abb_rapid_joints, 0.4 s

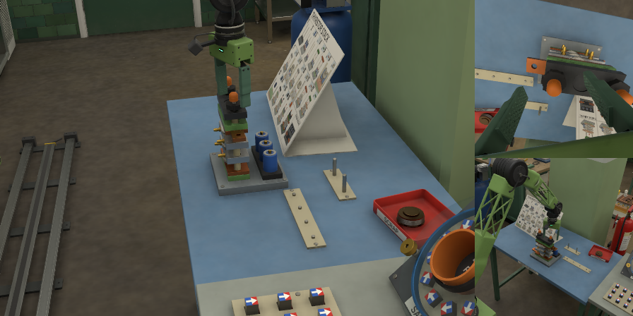R joints 2 28 110 0 42 154, 771 -31 227, 0 0 -100, -41 91 0, 84. Torso joints 610. Base. Camera 592 -1401 793, 11 88 -46, 99 -16 -5
MoveAbsJ [2.4,28.1,109.5,-0.2,42.2,153.8], vmax, fine, tool0;
g_MoveTo 83.8;
Set_torso [610.4];
Set_base [0.0,0.0,0.0];

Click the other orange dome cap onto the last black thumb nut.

MoveAbsJ [2.4,23.3,107.9,-0.2,48.5,153.7], vmax, fine, tool0;
Set_base [0.1,0.0,0.0];
